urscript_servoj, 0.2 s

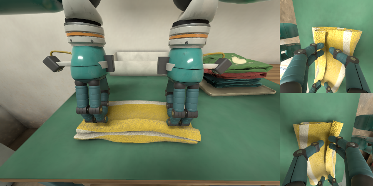R joints 85 47 -76 115 89 -85 -96, 344 -79 42, -20 0 -98, -98 -1 20, 12, tips 0 -15 145, 12 13 146, -12 14 146. L joints 75 46 -64 114 -95 95 82, 351 94 43, -21 0 -98, 98 1 -21, 12, tips 0 15 146, 12 -14 147, -12 -14 147. Torso joints 456. Base. Head 0 36. Camera 194 0 216, 81 0 -58, 0 -100 0
servoj([1.4831, 0.8184, -1.3221, 2.0002, 1.5536, -1.4860, -1.6713]) # right
rq_move(231) # right
set_thumb([0.000, -0.015, 0.145]) # right
set_index([0.012, 0.013, 0.146]) # right
set_middle([-0.012, 0.014, 0.146]) # right
servoj([1.3162, 0.8011, -1.1161, 1.9887, -1.6603, 1.6595, 1.4352]) # left
rq_move(231) # left
set_thumb([0.000, 0.015, 0.146]) # left
set_index([0.012, -0.014, 0.147]) # left
set_middle([-0.012, -0.014, 0.147]) # left
set_torso([0.456])
set_base([0.000, 0.000, 0.0000])
set_head([0.0016, 0.6206])

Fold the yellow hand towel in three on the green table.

servoj([1.4798, 0.8170, -1.3242, 1.9986, 1.5491, -1.4838, -1.6718]) # right
rq_move(230) # right
set_thumb([0.000, -0.016, 0.146]) # right
set_middle([-0.012, 0.015, 0.146]) # right
servoj([1.3131, 0.8001, -1.1183, 1.9872, -1.6648, 1.6568, 1.4337]) # left
set_head([0.0028, 0.6196])
